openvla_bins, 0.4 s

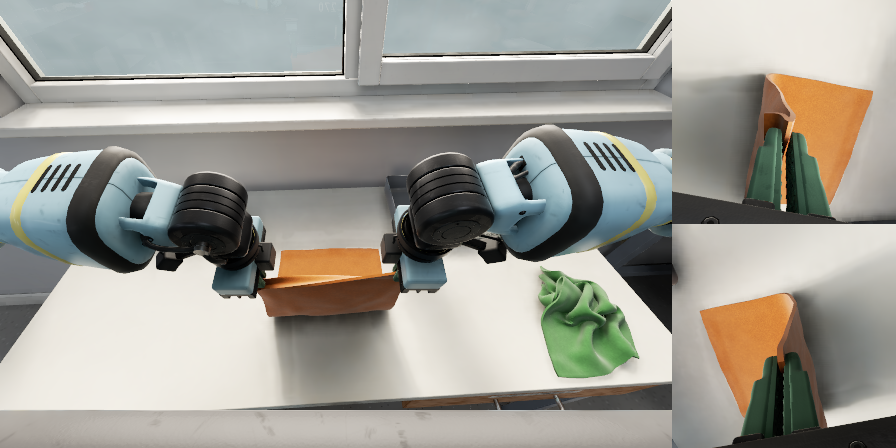R 107 81 447, -1 50 86, 0 86 -50, 3. L -136 96 471, 0 51 86, 0 -86 51, 6. Base. Head 0 48. Camera 1379, 0 -67 -74

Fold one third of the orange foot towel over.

128 174 132 116 129 128 0 128 170 132 116 127 129 17 128 128 128 128 128
